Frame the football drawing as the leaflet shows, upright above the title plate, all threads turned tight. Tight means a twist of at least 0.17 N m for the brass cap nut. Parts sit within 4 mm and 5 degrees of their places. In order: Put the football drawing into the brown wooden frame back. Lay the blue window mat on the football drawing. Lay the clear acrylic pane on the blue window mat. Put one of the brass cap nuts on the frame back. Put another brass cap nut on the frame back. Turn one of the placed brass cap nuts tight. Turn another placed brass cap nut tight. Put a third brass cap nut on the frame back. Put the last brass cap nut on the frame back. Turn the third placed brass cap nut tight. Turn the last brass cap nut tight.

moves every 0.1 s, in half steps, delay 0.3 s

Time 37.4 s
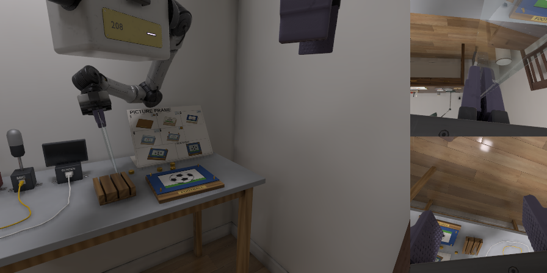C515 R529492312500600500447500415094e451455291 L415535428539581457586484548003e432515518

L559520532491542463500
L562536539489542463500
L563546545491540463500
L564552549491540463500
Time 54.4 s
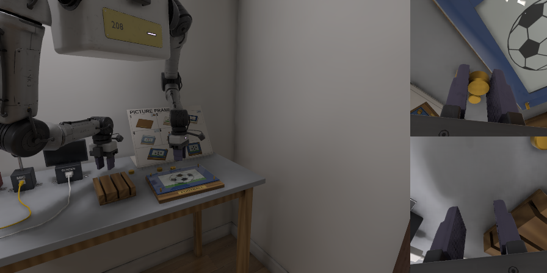C515 R395589461500600500599500487036e383531381 L472583475500600500479500402023e450500545

L496504480500394500500e395506404
L497508482500404500500e413504402
L498510490500430500500e441502425
L499510496502460500500e467502455
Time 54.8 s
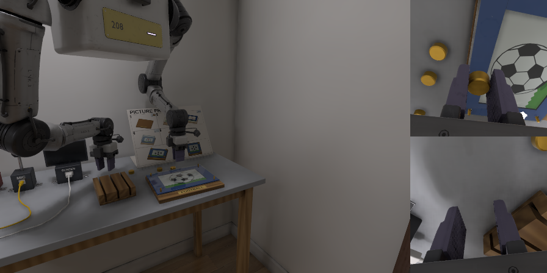C515 R396589461500600500599500487036e383531381 L471583471500600500554500416023e426502530

L500508500502484500500e488502482
hold
hold
L500498500500500500500
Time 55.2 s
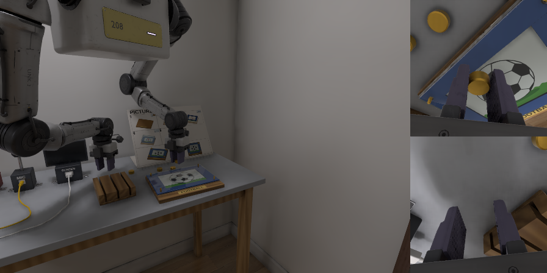C515 R395589461500600500599500487036e383531381 L470585469500600500589500454023e413503515

hold
B504507500
B511521500
B519535500
R509500506500500500500 B523544500
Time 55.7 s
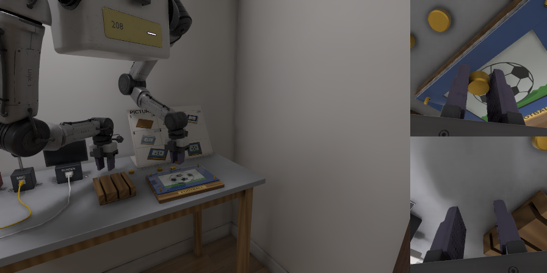C515 R396589461500600500599500487036e383531381 L470585469500600501590500456023e413503514

B523544500
B519536499
B512521499
hold
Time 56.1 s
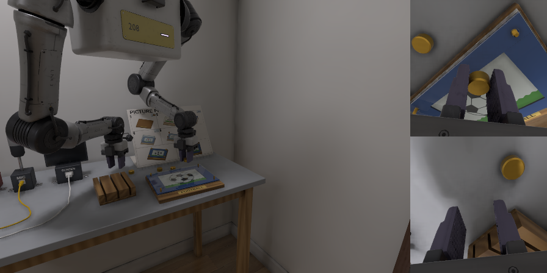C515 R407589468500600500599500487036e394531388 L482585475500600501590500456023e424503521

hold
hold
hold
hold
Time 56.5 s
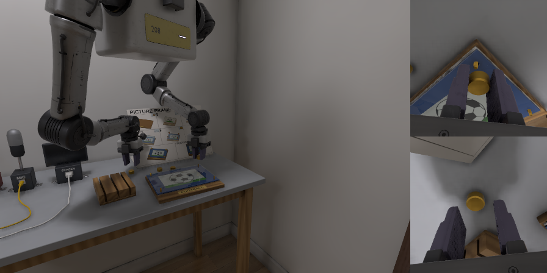C515 R418589474500600500599500487036e405531394 L493585481500600501590500456023e435503527

hold
hold
hold
hold
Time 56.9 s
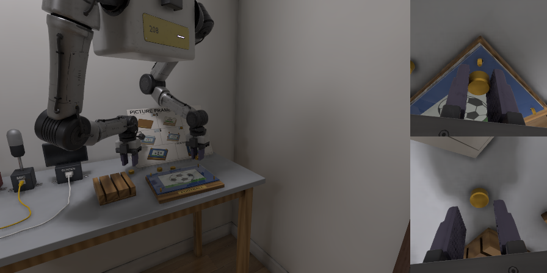C515 R417589474500600500599500487036e404531394 L492585481500600501590500456023e434503527

L500504500
L502508502
L502512502
L502512502
L500512502
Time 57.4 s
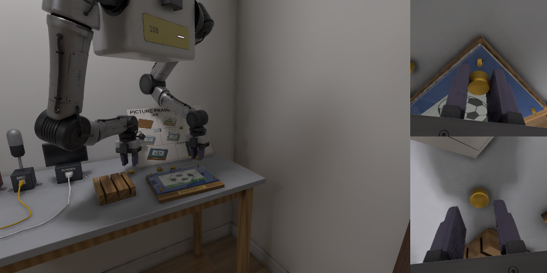C515 R417589474500600500599500487036e404531394 L492585481500600501590500456023e434503527

L502512502
L502512502
L502512500
L500512500
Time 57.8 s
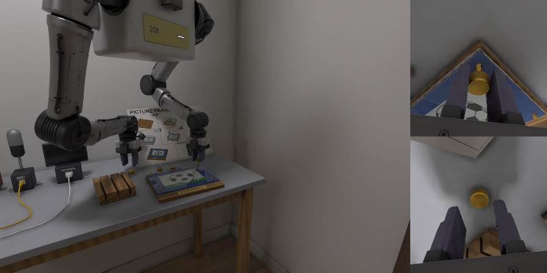C515 R417589474500600500599500487036e404531394 L492588481500600501590501456023e435504526

L500512500
L500510500
L498512500
L500512500
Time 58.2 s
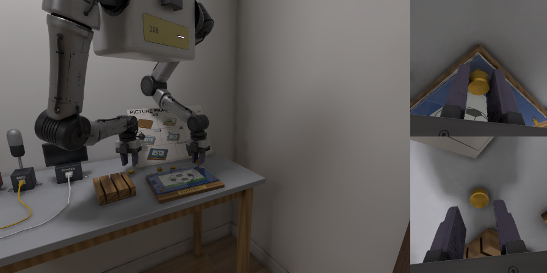C515 R417589474500600500599500487036e404531394 L492590481500600501590500456023e436505526

L500512500
L500500500
hold
hold
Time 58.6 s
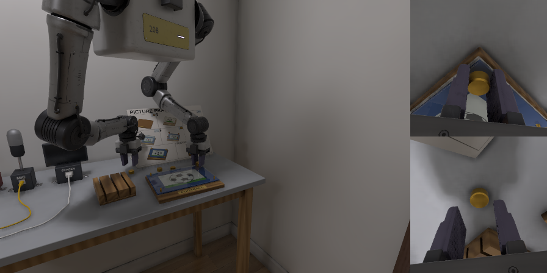C515 R417589474500600500599500487036e404531394 L492593481500600500590500456024e437506525

hold
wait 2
R500516500
R502530502
R502542502
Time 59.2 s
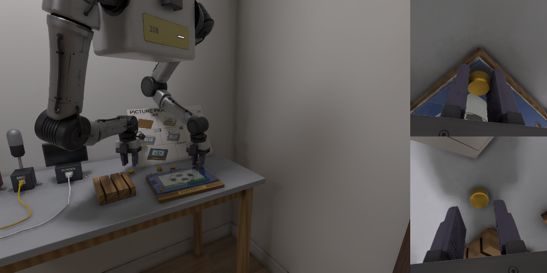C515 R417589474500600500599500487036e404531394 L492593481500600500590500456023e436506525

R502542502
R500532500
R500518500
hold
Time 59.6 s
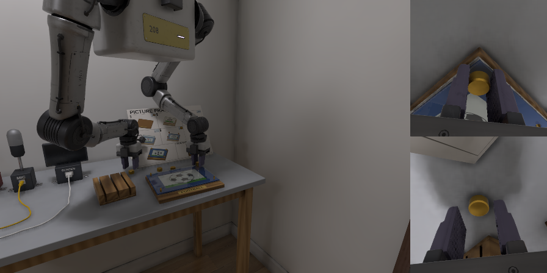C515 R417594474500600500599500487036e405531395 L492593481500600500590501456023e436506525

hold
hold
R500500500500500500464
hold
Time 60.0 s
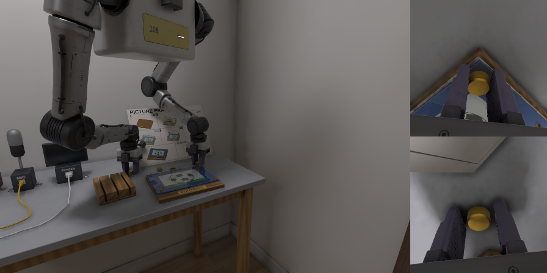C515 R417599474500600500599500487036e406531396 L492593481500600501590501456023e437506525

R500502500
hold
hold
hold
hold
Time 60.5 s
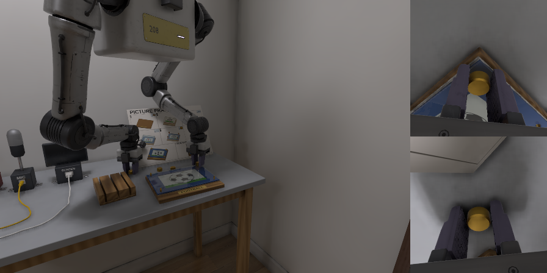C515 R417599474500600500599500487025e406531396 L492593481500600501590501456023e437506525

hold
R500480500500474500500
R500458500500446500500
R502436500500420500500e545512479
R505430495500404500500e561514480
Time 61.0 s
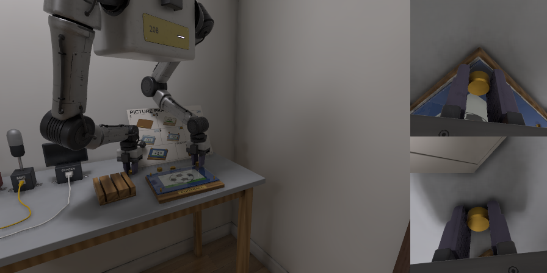C515 R417599474500600500599500488024e406531396 L492593481500600501590501456023e437506525

R519438480500396500500e578516473
R530454464500394500500
R551474444500394500500
R564490427498394500500
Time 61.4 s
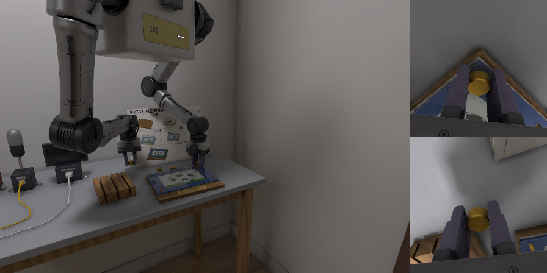C515 R418586473500600500589500545024e414534392 L492593481500600501590501456023e437506525

R572500417498394500500
R572502417500394500500e608480423
R572500417500394500500e579474420
R570500418500394500500e558470418
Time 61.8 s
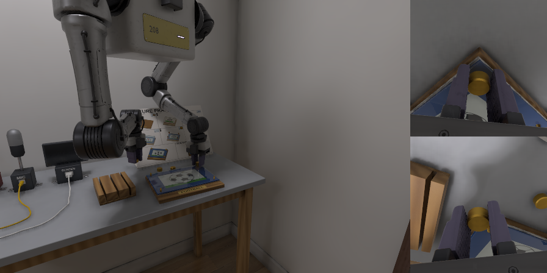C515 R428582461500600500534500594024e434535382 L492593481500600501590501456023e436506525

R572500417500394500500e558464418
R572502417500394500500e552460419
R573500419500396500500e563452425
R567502423500398500500e584440436
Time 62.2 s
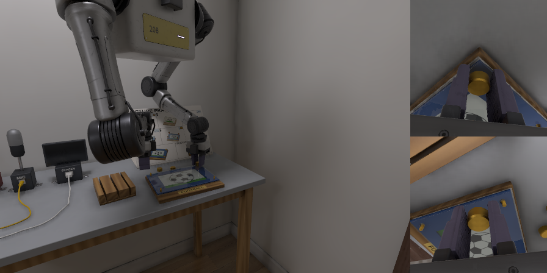C515 R443582444500600500461500592024e453530365 L492593481500600501590501456023e436506525

R557508437500412500500
R540516454500430500500
R520518476500454500500
R508516490500474500500
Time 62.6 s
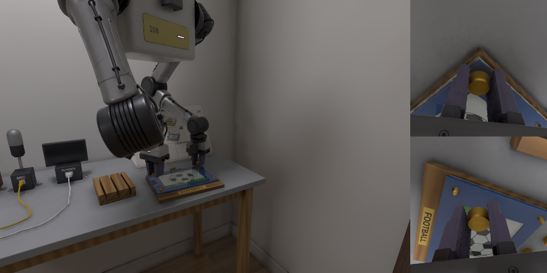C515 R457582428500600500410500543024e466520350 L492593481500600501590501456023e436506525

R500510500500490500500
hold
hold
hold
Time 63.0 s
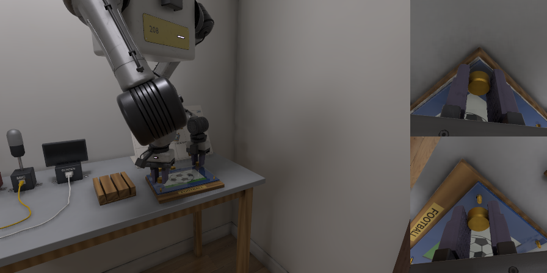C515 R461585423500600500401500515024e477513347 L492593481500600501590501456023e436506525

hold
R500504500
R500510500
R500512500
R500512500
R500512500
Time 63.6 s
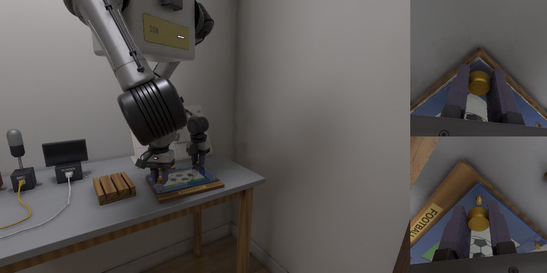C515 R461586423500600500401500515024e477513348 L492593481500600501590501456023e436506525

R500512500
R500512500
R500510500
R500510500
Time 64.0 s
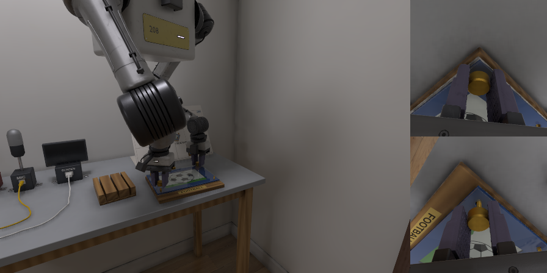C515 R461588423500600500401500515024e477514348 L492593481500600501590501456023e436506525

R500512500
R500512500
R500512500
R500510500
